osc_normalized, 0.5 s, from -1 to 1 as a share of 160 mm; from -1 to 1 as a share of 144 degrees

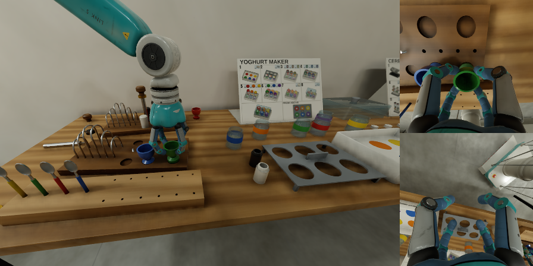R 389 -299 191, 1 1 -100, -2 100 1, 59, tips 0 -36 123, 36 0 123, 0 36 123, -36 0 123. L 406 230 67, 0 1 -100, 94 -33 0, 39, tips 0 27 123, 26 0 122, 0 -26 122, -26 0 122. Base. Head 24 30. Camera 159 37 285, 79 35 -50, 41 -91 0

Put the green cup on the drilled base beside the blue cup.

[0.000, 0.000, 0.000, 0.000, 0.000, 0.000, 0.06, 0.000, 0.000, 0.000, 0.000, 0.000, 0.000, 0.000, 0.000, 0.000, 0.000, 0.000, 0.000, 0.002, -0.003, -0.053, 0.000, 0.000, 0.000, 0.62, 0.000, 0.000, 0.000, 0.000, 0.000, 0.000, 0.000, 0.000, 0.000, 0.000, 0.000, 0.000, 0.000, 0.000, 0.000, 0.000, 0.000]
